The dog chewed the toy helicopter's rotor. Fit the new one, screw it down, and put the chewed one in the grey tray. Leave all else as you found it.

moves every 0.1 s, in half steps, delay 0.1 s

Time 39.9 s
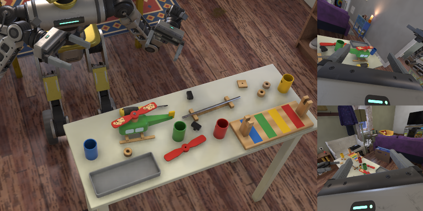C553 R457730468592507462463488408110e364783474 L523770516472507404409467524110e516830593

hold
R500496500 L500496500
R500486500e500486500 L500486500e500486500
R500472500e500472500 L500472500e497470500
R500460500e500460500 L500460500e500460500
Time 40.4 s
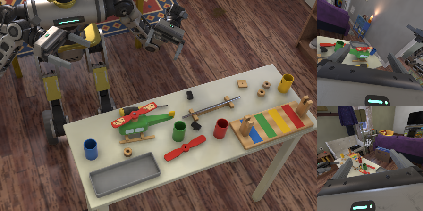C553 R457727468592507462463488408110e364782474 L523767515472507404409467524110e517829593

R500450500e503452497 L500452500e510454498
R500450500e503452497 L500450500e510454498
R500456500e501456499 L500454500e504456499
R500460500e500460500 L500460500e500460500
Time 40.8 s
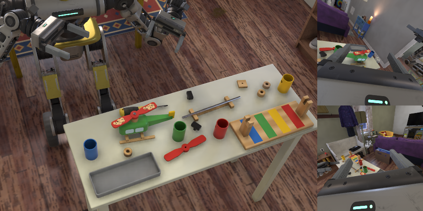C553 R457717468592507462463488408110e365772473 L523757516472507404409467524110e518819592

R500462500e500462500 L500462500e499462501
R500462500e500462500 L500462500e497462500
R500460500e500460500 L500460500e499460499
R500460500e500460500 L500460500e497460500
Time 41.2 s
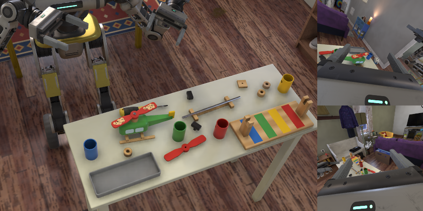C553 R457708468592507462463488408110e365763473 L523748515472507404409467524110e518810592

R500460500e500460500 L500460500e499460501
R500462500e499460501 L500462500e499460501
R500468500e496466501 L500468500e490464502
R500480500e496478504 L500480500e484476502
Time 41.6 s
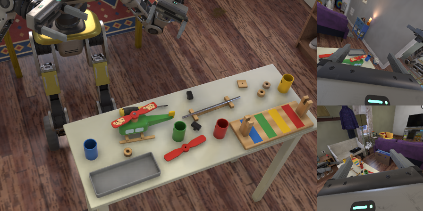C553 R457699468592507462463488408110e365754473 L523739515472507404409468524110e518801592

hold
hold
hold
hold
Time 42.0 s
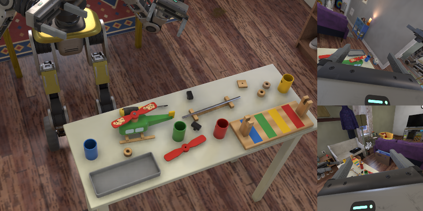C553 R457698468592507462463488408110e364751474 L523738515472507404409467524110e516798593

hold
B503500501
B513500505
B529500510
B542501514
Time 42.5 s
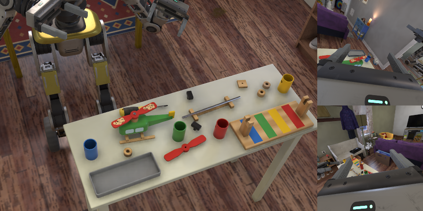C553 R458697467592507463464488408110e366751471 L524737515473507404408468524110e517798591

B547501515
B543500514
B531500511
B514500506
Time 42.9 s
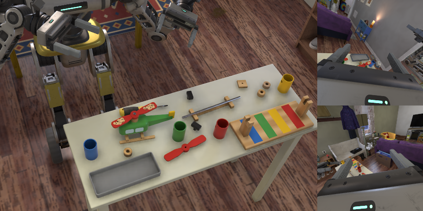C553 R469698449594507467468488406110e376751451 L533738500477507403407467519110e522798577

hold
hold
hold
hold
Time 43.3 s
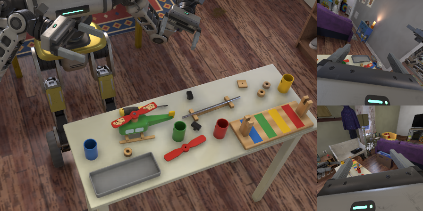C553 R471697447594507468469488406110e379751447 L534737498478507403407468519110e523798575

hold
hold
L494510497500506497460
L487522495502512493460
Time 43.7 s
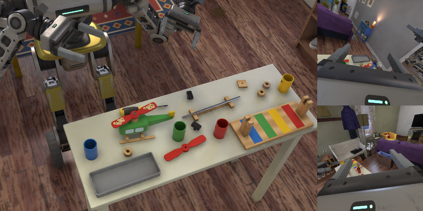C553 R471698447594507468469488406110e379751447 L534738498478507403407468519110e523798575

L480534493503518489460
L473546492505526485475
L468554489506530483500
L468556489506530483500
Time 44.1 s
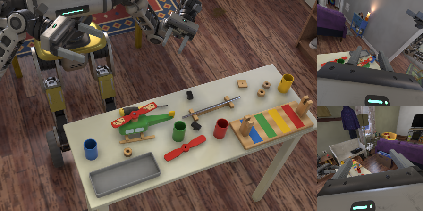C553 R471698447594507468469488406110e379751447 L529746496463513408409476533049e521799575

L468558489505532482500
L469560490505532482500
L471562492506532483500
L472562493508532482500
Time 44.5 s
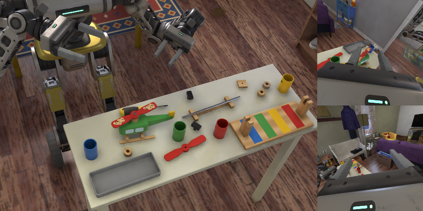C553 R471698447594507468469488406110e379751447 L522759494444522420417486554049e520799575

L475566493507532480500
L478568493505532482500
L480570493505532482500e509498489
L482572495507532480500e512496489
